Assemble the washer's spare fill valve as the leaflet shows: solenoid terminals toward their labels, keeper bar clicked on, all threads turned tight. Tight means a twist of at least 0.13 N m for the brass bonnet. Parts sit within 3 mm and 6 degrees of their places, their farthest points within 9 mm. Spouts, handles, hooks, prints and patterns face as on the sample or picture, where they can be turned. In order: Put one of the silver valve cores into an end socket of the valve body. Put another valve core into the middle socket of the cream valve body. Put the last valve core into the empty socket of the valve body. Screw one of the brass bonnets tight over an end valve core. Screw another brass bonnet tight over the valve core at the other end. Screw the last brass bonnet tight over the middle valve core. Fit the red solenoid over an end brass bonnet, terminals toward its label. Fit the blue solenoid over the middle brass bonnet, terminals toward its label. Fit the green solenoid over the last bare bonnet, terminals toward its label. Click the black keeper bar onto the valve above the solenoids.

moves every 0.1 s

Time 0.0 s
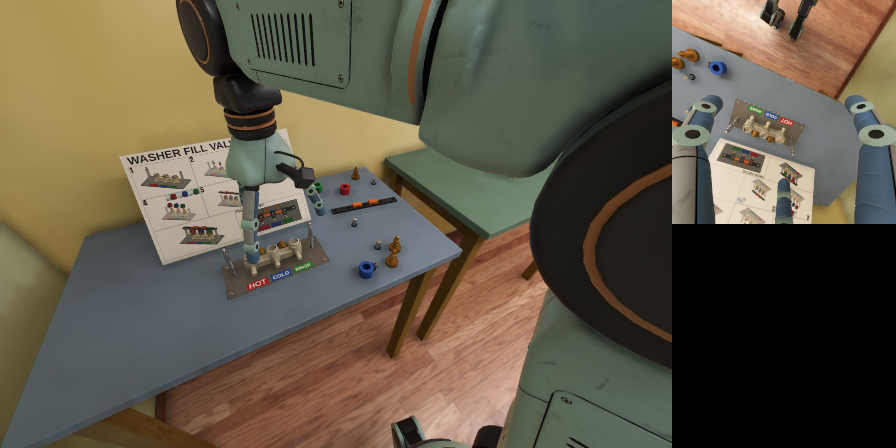C541 R475567323501600499406500466142t500418647i571541647m429541647e537512264

hold
B502498500
B506493500
B511487500
B516480500
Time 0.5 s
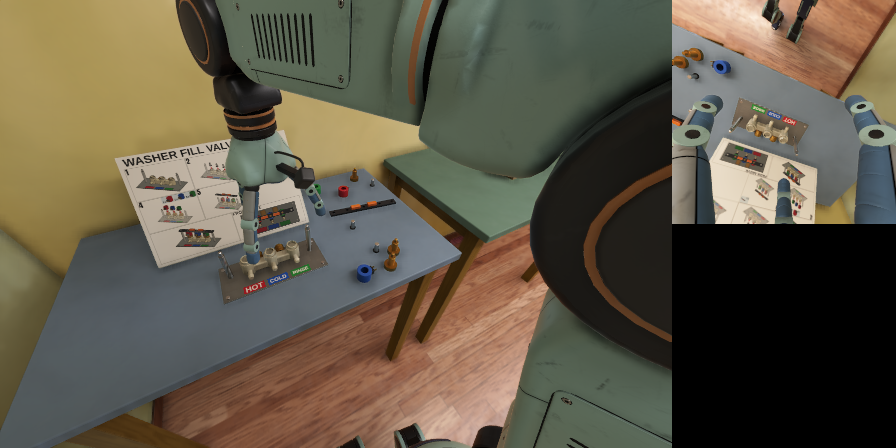C541 R475567323501600500406501466142t500418647i571541647m429541647e537512263

B521474500
B524470500
B526468500
B527467500
B528466500
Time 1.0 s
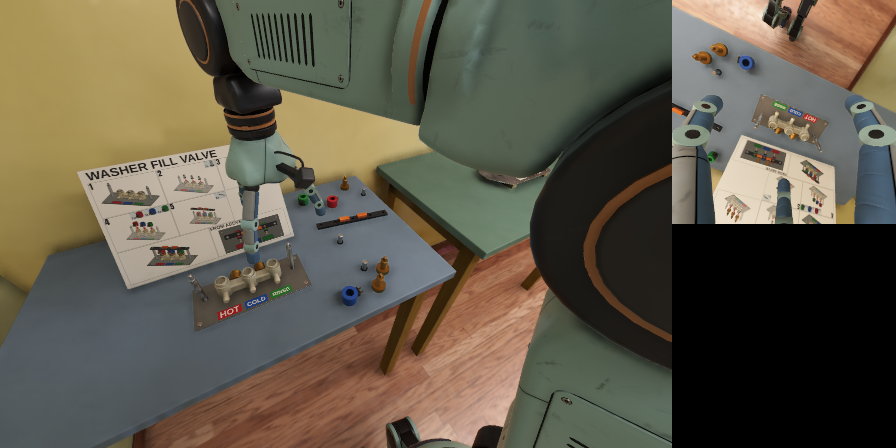C541 R475567323501600499406500466142t500418647i571541647m429541647e536512262

B526467500
B524470500
B521475500
B517480500
B512485500
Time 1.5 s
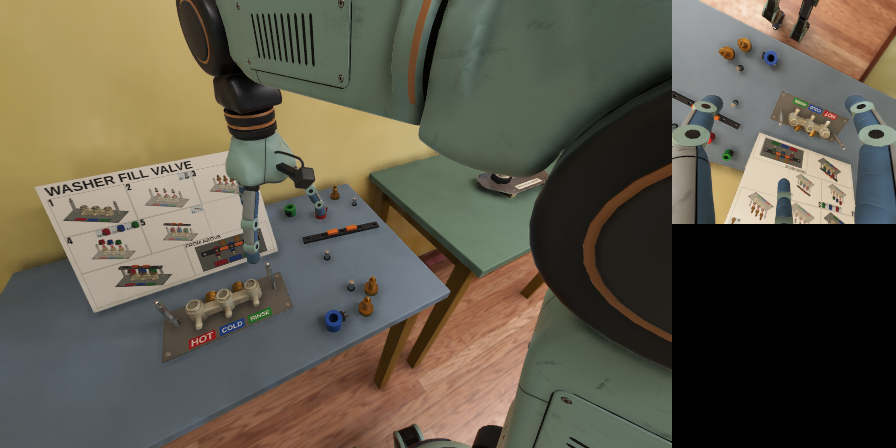C541 R475567323501600499406500466142t500418647i571541647m429541647e537512263

B506492500
hold
B500500500
B501499500
B502498500
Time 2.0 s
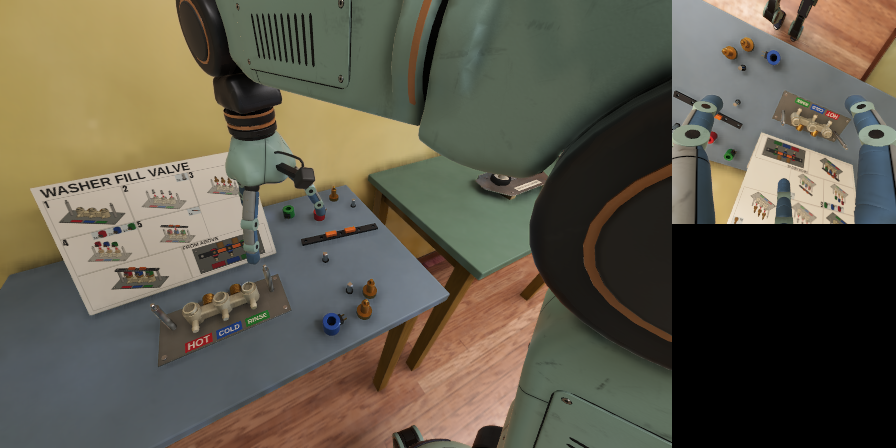C541 R475567323501600499406500466142t500418647i571541647m429541647e538512264

B503497500
B503496500
B503496500
B504495500
B505494500
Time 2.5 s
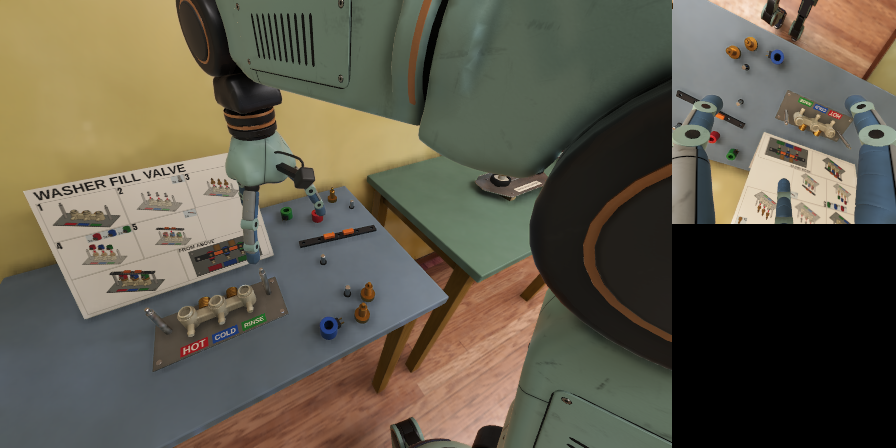C541 R475567323501600499406500466142t500418647i571541647m429541647e537512264

B505494500
B505494500
B505493500
B506493500
B506493500
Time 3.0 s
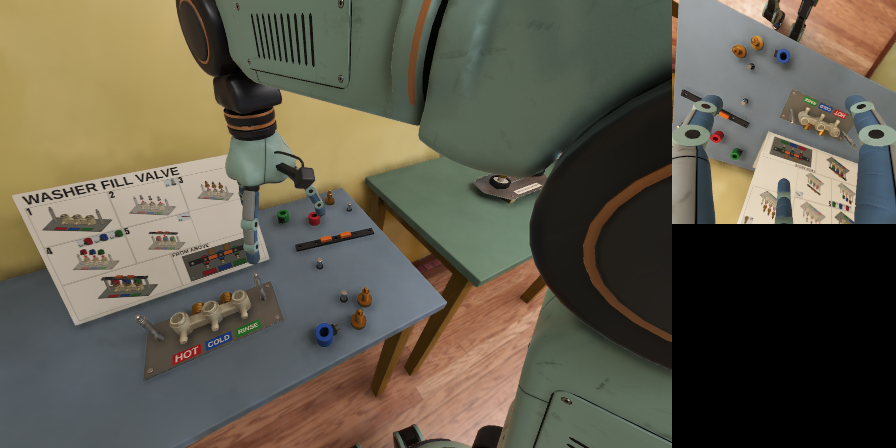C541 R475567323501600499406500466142t500418647i571541647m429541647e537512264

B506492500
B507492500
B507492500
B507492500
B506492500
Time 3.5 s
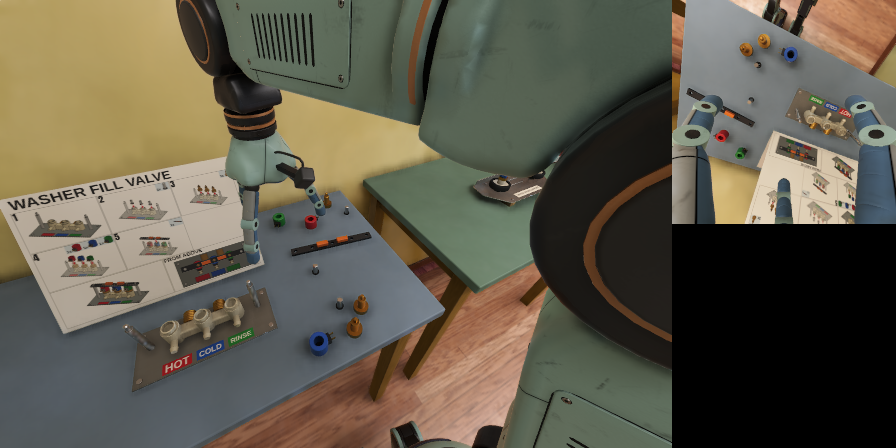C541 R475567323501600499406500466142t500418647i571541647m429541647e537512263

B506492500
B507491500
B507491500
B506492500
B506493500
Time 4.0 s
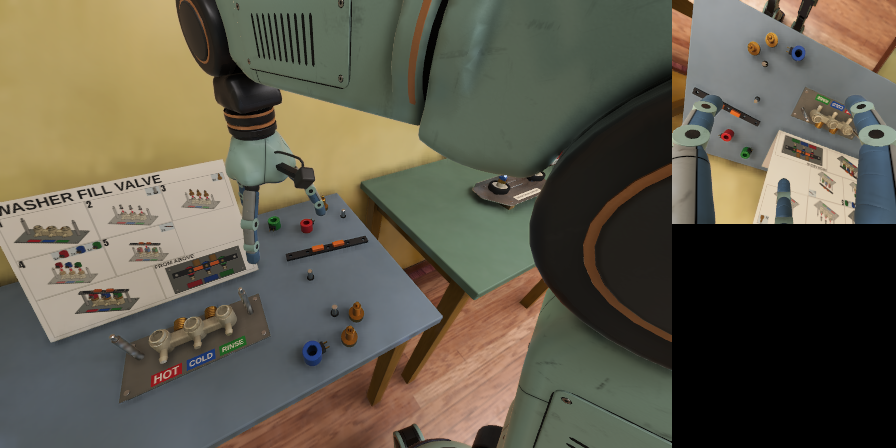C541 R475567323501600499406500466142t500418647i571541647m429541647e537512263

B506493500
B506493500
B505494500
B505494500
B504495500
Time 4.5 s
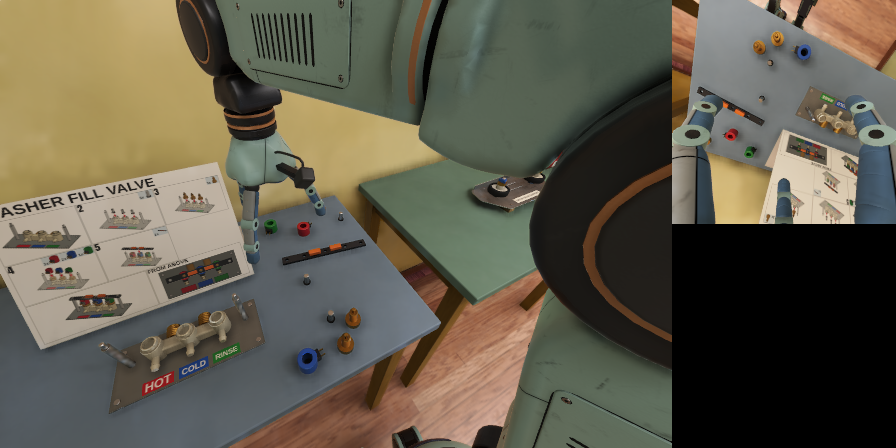C541 R475567323501600499406500466142t500418647i571541647m429541647e537512264

B504496500
B503496500
B503496500
B502497500
hold
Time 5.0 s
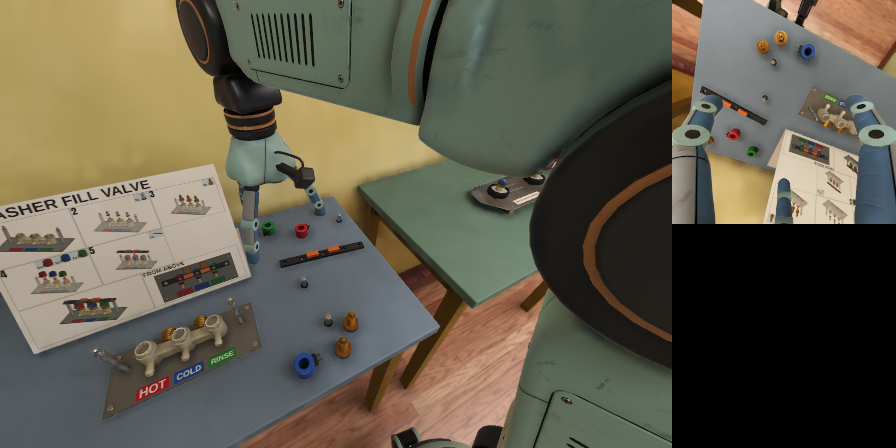C541 R475567323501600499406500466142t500418647i571541647m429541647e537512264

B501499500
hold
hold
hold
hold
